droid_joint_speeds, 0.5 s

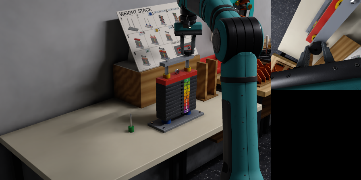R joints 31 9 81 0 90 6, 647 -358 303, 0 0 -100, 60 80 0, 32. Camera -451 761 719, 74 -57 -35, -61 -79 -3

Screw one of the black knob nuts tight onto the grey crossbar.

[0.00, 0.00, 0.00, 0.00, 0.01, 2.08, 0.80]
